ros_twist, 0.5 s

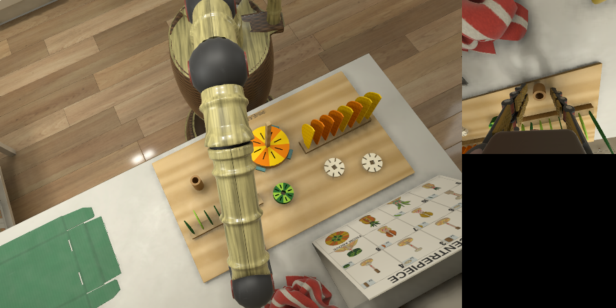R 704 1 42, -31 -3 -95, 8 -100 0, 52. Camera 780 29 1028, -34 -4 -94, 12 99 -8

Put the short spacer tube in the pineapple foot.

twist: {linear: {x: 0.000, y: 0.000, z: 0.000}, angular: {x: 0.00, y: 0.00, z: 0.00}}
gripper: {position: 0.019}
